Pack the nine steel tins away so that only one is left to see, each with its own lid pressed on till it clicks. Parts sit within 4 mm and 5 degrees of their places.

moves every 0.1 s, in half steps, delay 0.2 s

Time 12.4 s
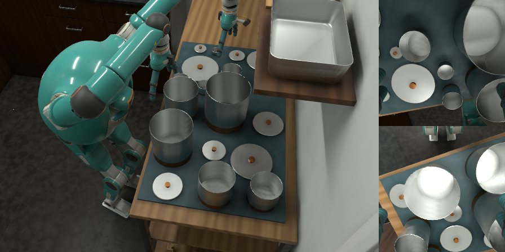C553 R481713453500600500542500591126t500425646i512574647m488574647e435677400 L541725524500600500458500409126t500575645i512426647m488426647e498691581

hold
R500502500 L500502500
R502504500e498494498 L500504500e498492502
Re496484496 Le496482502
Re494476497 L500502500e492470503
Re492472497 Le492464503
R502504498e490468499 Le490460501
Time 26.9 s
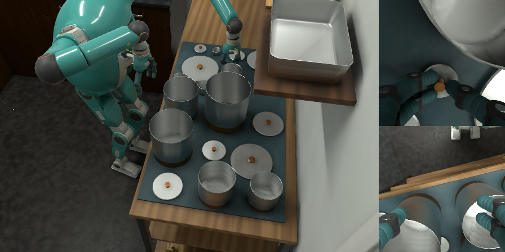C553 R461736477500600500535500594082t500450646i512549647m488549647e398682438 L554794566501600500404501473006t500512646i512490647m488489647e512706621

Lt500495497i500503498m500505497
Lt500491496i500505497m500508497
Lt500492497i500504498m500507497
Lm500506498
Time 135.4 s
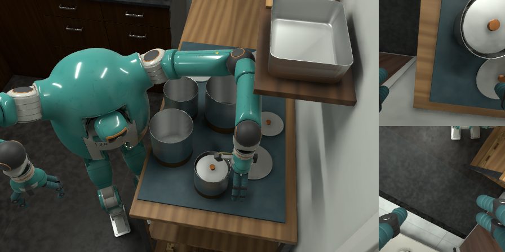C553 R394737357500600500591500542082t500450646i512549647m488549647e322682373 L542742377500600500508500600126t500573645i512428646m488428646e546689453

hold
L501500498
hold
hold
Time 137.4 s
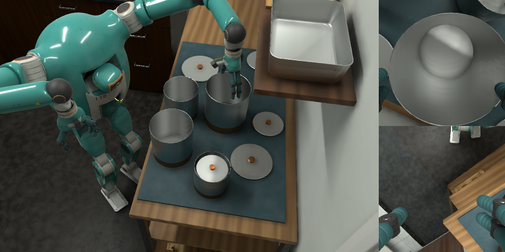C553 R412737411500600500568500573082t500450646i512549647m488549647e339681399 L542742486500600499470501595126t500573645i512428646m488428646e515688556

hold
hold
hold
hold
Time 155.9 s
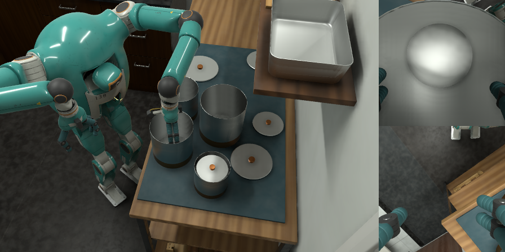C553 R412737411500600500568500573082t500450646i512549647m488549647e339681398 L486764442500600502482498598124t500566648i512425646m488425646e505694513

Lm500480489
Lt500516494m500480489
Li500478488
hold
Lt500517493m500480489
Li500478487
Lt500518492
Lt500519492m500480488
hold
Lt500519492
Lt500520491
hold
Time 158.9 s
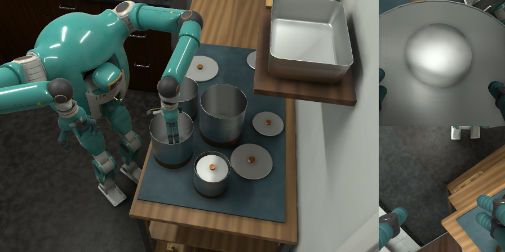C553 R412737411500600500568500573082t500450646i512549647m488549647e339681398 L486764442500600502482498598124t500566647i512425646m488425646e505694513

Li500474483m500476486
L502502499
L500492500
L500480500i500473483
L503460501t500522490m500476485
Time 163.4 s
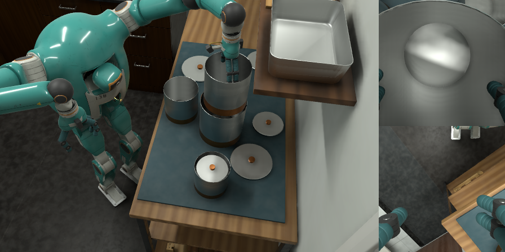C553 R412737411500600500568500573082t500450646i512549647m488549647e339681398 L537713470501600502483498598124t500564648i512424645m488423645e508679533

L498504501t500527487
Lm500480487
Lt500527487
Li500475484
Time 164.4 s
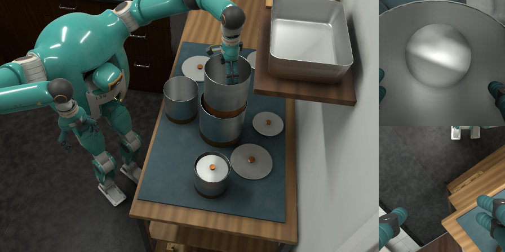C553 R412737411500600500568500573082t500450646i512549647m488549647e339681398 L537715469501600502483498598124t500566648i512425646m488425645e509680534

L500544500
L500560500
L500572500498500501500
L498578501
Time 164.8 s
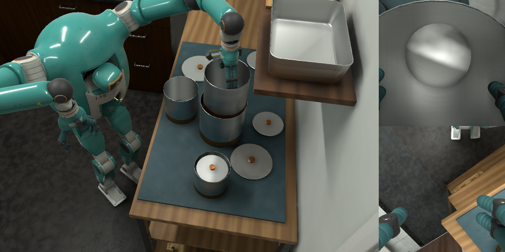C553 R412737411500600500568500573082t500450646i512549647m488549647e339681398 L537724469501600502483498598124t500565648i512425645m488424646e511683537

L498580501i500473484e515528512
L498578501e511522510
L500572500
L500562500
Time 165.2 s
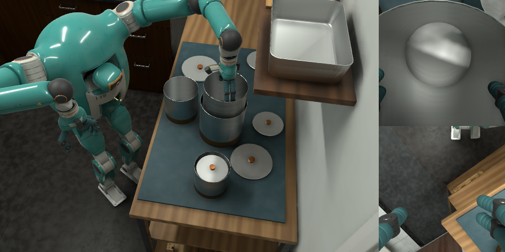C553 R412737411500600500568500573082t500450646i512549647m488549647e339681398 L537739469500600502482498598124t500565648i512425645m488424646e514689540

L500548500
L498534501
L498522501i500473483m500478487
L500512500
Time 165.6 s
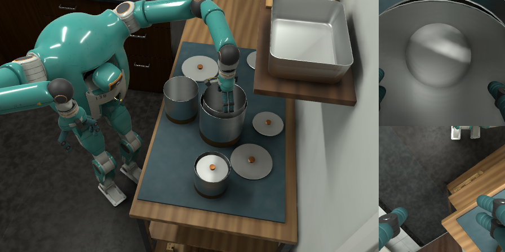C553 R412737411500600500568500573082t500450646i512549647m488549647e339681398 L537753469500600502482498598124t500565648i512424646m488424646e516694541

hold
L500498500
Li500473482
Lt500528486
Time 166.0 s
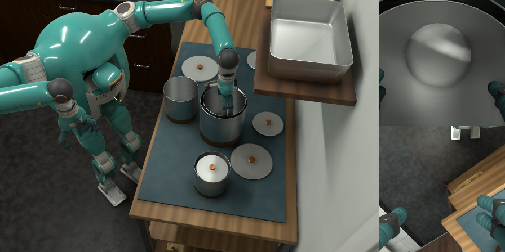C553 R412737411500600500568500573082t500450646i512549647m488549647e339681398 L537757469500600502482498598124t500565648i512424646m488424646e516696541

hold
hold
L497506499
L495514499
L497520499501500502500
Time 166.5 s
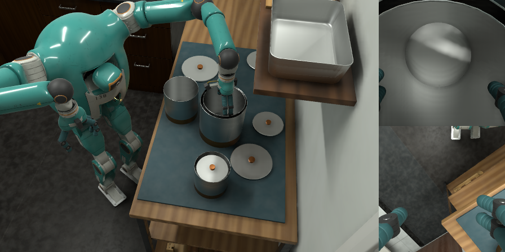C553 R412737411500600500568500573082t500450646i512549647m488549647e339681398 L537757469500600502482498598124t500565647i512425645m488424646e516696541

L500518500
L500514500500500500500i500472483
L497508499t500526488i500474485m500480489
L499502498i500475485
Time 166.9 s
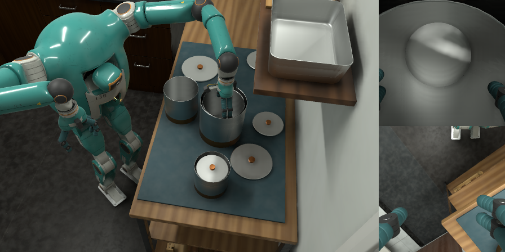C553 R412737411500600500568500573082t500450646i512549647m488549647e339681398 L537762469499600502482498598124t500565647i512425645m488424646e517698541

L501498495497500499500t500516494i500488494m500493496
L503498493t500507498i500500499m500500499
L501498495497500499500t500501500i500505502m500505502
L501496497t500496501i500507503m500506503
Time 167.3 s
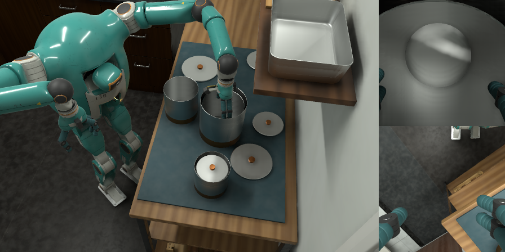C553 R412737411500600500568500573082t500450646i512549647m488549647e339681398 L537762468500600501483499598124t500566647i512425646m488425646e517698540

Lt500490502i500508503m500508503
Lt500479502i500516504m500515504
Lt500469501i500523504m500523504
Lt500507497i500499497m500497497
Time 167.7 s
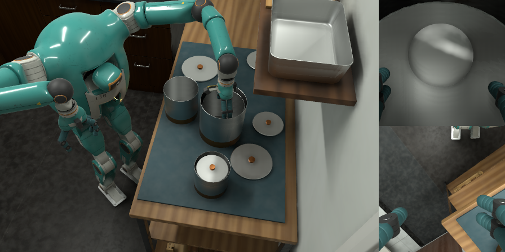C553 R412737411500600500568500573082t500450646i512549647m488549647e339681398 L537762468500600500483500598112t500562648i512433649m488432649e517698540

Lt500515496i500491496m500492496
Li500488495m500489495
R500500500 Li500497497m500498497
L500496500
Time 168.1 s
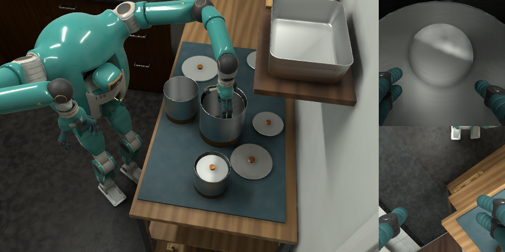C553 R412737411500600500568500573082t500450646i512549647m488549647e339681398 L537762468500600500483500598099t500556648i512441649m488439649e517698540

L500486500
L500472500
L500454500
L500440500
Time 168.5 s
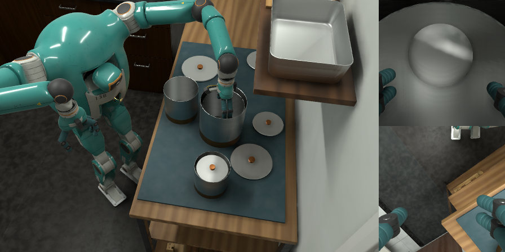C553 R412737411500600500568500573082t500450646i512549647m488549647e339681398 L537760468500600500483500598109t500563646i512438647m488437646e517697540

L500440500
L500450500
L500464500
L502476499
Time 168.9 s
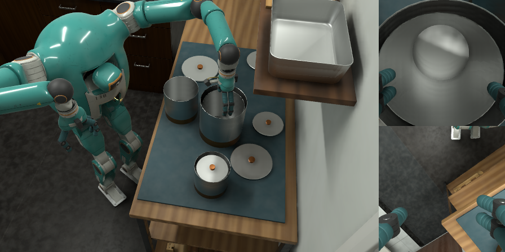C553 R412737411500600500568500573082t500450646i512549647m488549647e339681398 L537750468500600500482500598109t500564646i512438646m488437646e516694540

L501488497
hold
hold
L500512500
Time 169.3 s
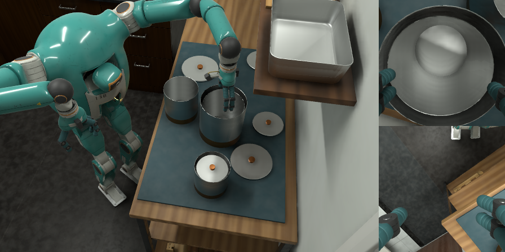C553 R412737411500600500568500573082t500450646i512549647m488549647e339681398 L537744468500600500483500598110t500564646i512438646m488437646e515692540

L501524497503500501500
L502544496e502512492
L501558495
L501562497
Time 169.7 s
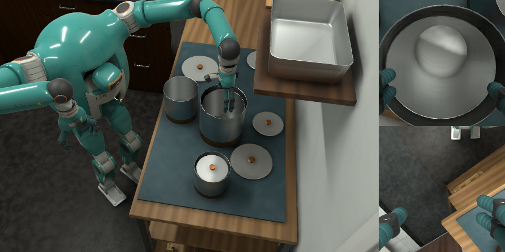C553 R412737411500600500568500573082t500450646i512549647m488549647e339681398 L537747468500600501483499598110t500564646i512438646m488437646e515693539

L500556500
L500540500500500500500
L498526501
L500512500
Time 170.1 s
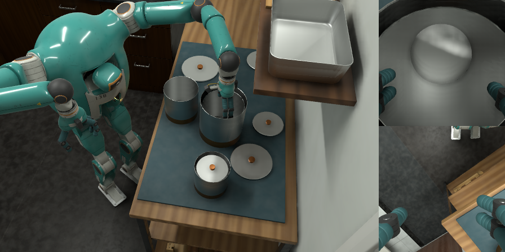C553 R412737411500600500568500573082t500450646i512549647m488549647e339681398 L537760467500600502483498598110t500564646i512438646m488437646e517699538

hold
L500500500
hold
Lt500504500i500496500m500497500
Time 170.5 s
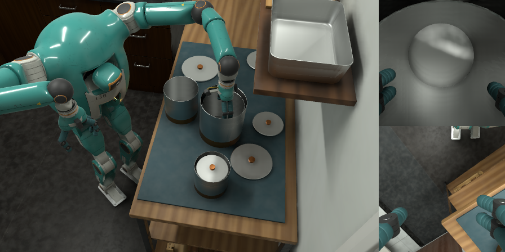C553 R412737411500600500568500573082t500450646i512549647m488549647e339681398 L537763467500600502483498598110t500564646i512438646m488437646e517699538

L500500500t500509500i500487499m500490500
L500502500t500513499m500488499
Li500489499
L501504497i500491498m500493499
Lt500508497i500490497m500492498
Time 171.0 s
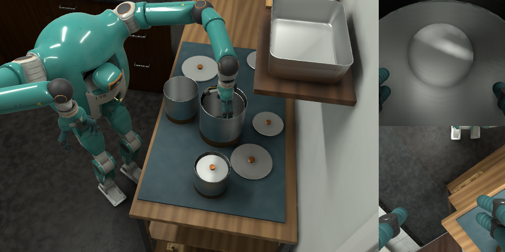C553 R412737411500600500568500573082t500450646i512549647m488549647e339681398 L537763467500600502483498598124t500571646i512430647m488430647e517699538

Lt500509496i500489495m500490497
Lt500510496i500488495m500490496
L500502500t500511495i500487494m500489495
L499498503t500512494i500486494m500488495
L500492507t500514493i500485493m500487494
L500482507t500515493i500484493m500487494
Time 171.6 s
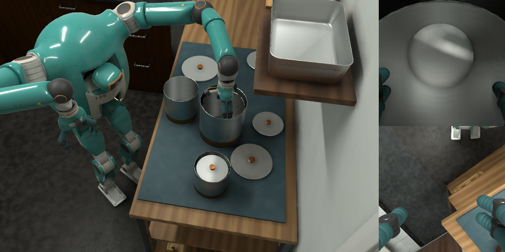C553 R412737411500600500568500573082t500450646i512549647m488549647e339681398 L537763467500600502483498598124t500570647i512429648m488429648e517699538

L499474505i500485492m500487493
L498476504i500484492m500486493
L498484501i500484491
L500490500i500483491m500485493
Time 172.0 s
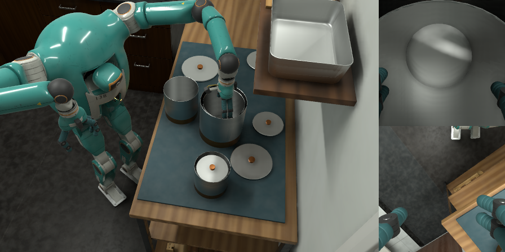C553 R412737411500600500568500573082t500450646i512549647m488549647e339681398 L537760469500600502483498598124t500569647i512428647m488427647e517698540

Li500482491
Li500482491m500485493
Li500482491m500485492
Lt500518492m500485492
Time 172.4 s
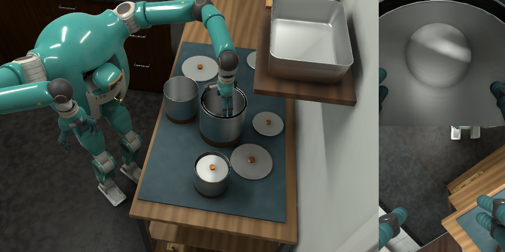C553 R412737411500600500568500573082t500450646i512549647m488549647e339681398 L537758469500600502483498598124t500567647i512426646m488426646e517697540

Li500482490m500485492
Lm500484492
L500502500i500481490
L498506501502500499500m500484492
L497512499504500500500
L497518499i500481490m500484492
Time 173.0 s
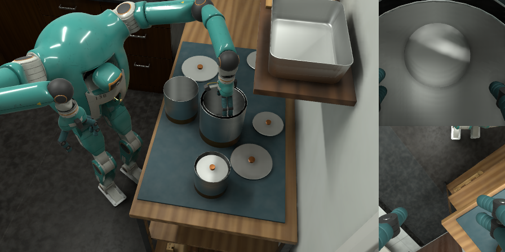C553 R412737411500600500568500573082t500450646i512549647m488549647e339681398 L537759469500600502483497598124t500566647i512426646m488425646e517698540

L500518500e500500496
L501514502
L500504500499500498500t500518493i500483491m500487493
L499500498497500499500i500484492
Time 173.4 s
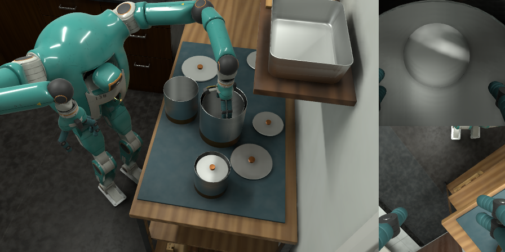C553 R412737410500600500568500573082t500450646i512549647m488549647e339681398 L536762469500600505483495598124t500566647i512425646m488425646e517699539

L501500497493500500500t500508498i500495498m500498499
L502502496493500500500t500501500i500502501m500504502
L502502496493500500500t500494501i500507502m500509503
L501500497t500491501i500508502m500510503
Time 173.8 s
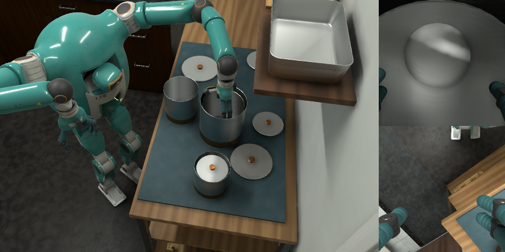C553 R412737411500600500568500573082t500450646i512549647m488549647e339681398 L537763469500600502483498598124t500568647i512427647m488426647e517698540

L500498500t500481502i500514504m500515504
Lt500472501i500521505m500522504
L501500502t500507497i500499498m500497497
Lt500514496m500492496
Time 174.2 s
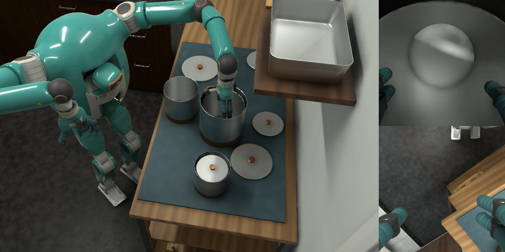C553 R412737411500600500568500573082t500450646i512549647m488549647e339681398 L537763468500600500483500598107t500559648i512434649m488436650e517699540

Li500489495m500489495
L500500500i500497497m500497497
L500496500i500501499m500501499
L500486500
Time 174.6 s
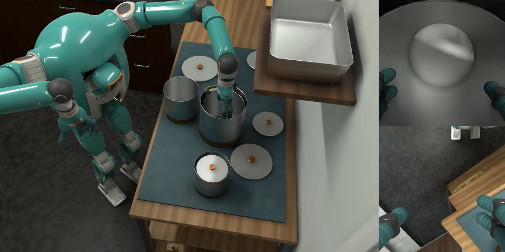C553 R412737411500600500568500573082t500450646i512549647m488549647e339681398 L537763468500600500483500598109t500562646i512436648m488436648e517699541

L500470500
L500452500
L500440500
L499438498
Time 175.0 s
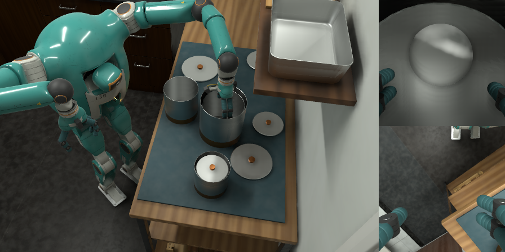C553 R412737411500600500568500573082t500450646i512549647m488549647e339681398 L537760468500600500483500598110t500564645i512436647m488437647e517697541

L500448500
L500462500
L500476500
L500488500
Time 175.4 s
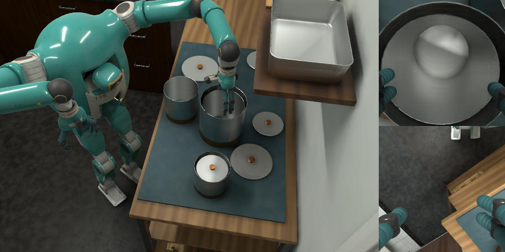C553 R412737411500600500568500573082t500450646i512549647m488549647e339681398 L537746468500600500483500598110t500564645i512436647m488437647e515692540

L500496500
hold
hold
L501512497503500501500
L501524495
